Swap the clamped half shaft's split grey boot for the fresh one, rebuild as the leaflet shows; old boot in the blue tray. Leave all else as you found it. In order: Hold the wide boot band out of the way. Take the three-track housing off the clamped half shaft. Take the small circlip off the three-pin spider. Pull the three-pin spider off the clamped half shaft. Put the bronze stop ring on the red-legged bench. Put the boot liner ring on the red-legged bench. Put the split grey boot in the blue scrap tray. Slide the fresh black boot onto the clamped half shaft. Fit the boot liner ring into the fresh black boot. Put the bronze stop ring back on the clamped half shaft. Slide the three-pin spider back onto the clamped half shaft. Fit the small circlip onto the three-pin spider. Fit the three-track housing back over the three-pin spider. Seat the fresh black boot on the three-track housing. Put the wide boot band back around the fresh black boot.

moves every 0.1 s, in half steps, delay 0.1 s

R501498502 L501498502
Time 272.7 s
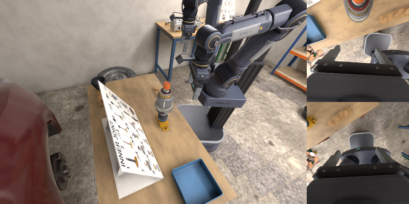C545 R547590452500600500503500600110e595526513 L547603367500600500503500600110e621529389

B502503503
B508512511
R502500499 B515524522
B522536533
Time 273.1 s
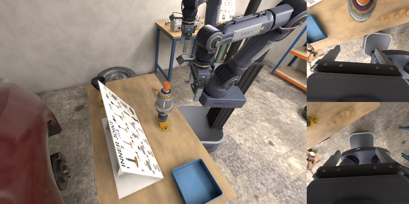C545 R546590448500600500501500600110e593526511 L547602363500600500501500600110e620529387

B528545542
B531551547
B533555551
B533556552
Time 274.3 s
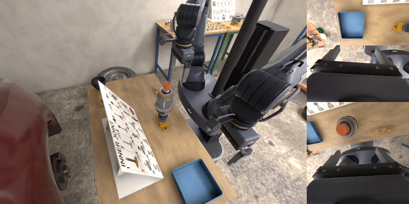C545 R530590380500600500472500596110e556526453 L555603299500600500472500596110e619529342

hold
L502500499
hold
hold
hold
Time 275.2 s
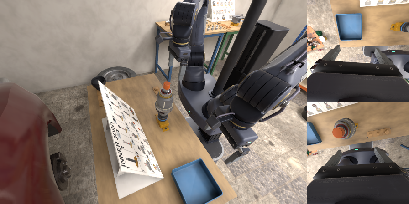C545 R526589384500600500471500596097e556526455 L553604301495600502476497597110e620529343

R427488573500494500500 L478514537510520529500
R424486577498494501500 L479514539510520531500
R427488573500494500500 L478514537510520531500
R432490566500494500500 L476512538510522531500
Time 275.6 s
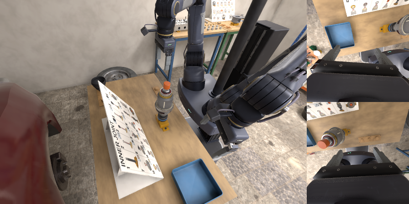C545 R512587396500600500467500595096e554526463 L549607307478597510490488599110e624530345

R449492551 L476512538510522531500
R466492536501498502500 L479512539510522531500
R486496518 L481512538510520529500
L479512539510522531500
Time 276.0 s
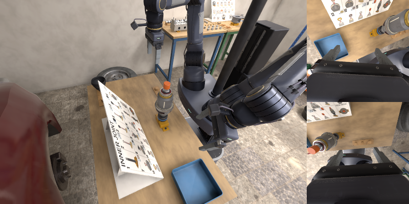C545 R501586407500600500465500594096e553527466 L545609315461590521509481598110e627531346

L479512539510522531500
L482512540510522531500
L482510540510522529500
L482510540510522531500
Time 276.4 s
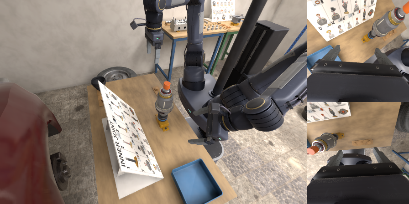C545 R501586408500600500464500593096e553527466 L540613324446576537531477592110e628532343

L483510539510520531500
L483510537510520529500
L483510539510522531500
L483510539510522531500
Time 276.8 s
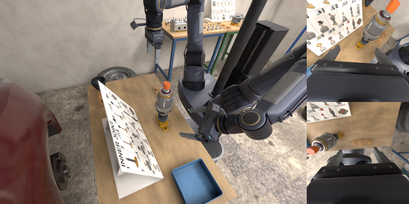C545 R501586408500600500464500593096e553527466 L536615332438560551549479585110e623531339

L483510539510522531500
L484508541509522531500
L485508538509520531500
R501498502 L485508538510520529500
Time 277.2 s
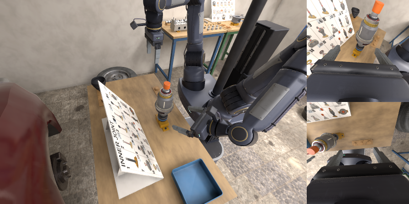C545 R501586408500600500464500593096e553527466 L532617340436542564565486574110e608530333

L485510538510522531500
L483508539510522529500
L479510544509518527500
L473514553507516523500
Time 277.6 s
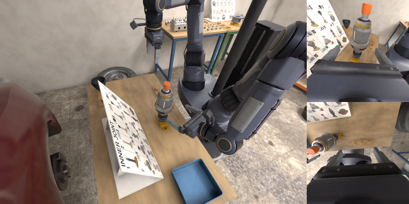C545 R500586408500600500465500593096e553527466 L529619347440525576578495563110e587532327

L462520568
L452522579
L452520575500500500500
L460514559
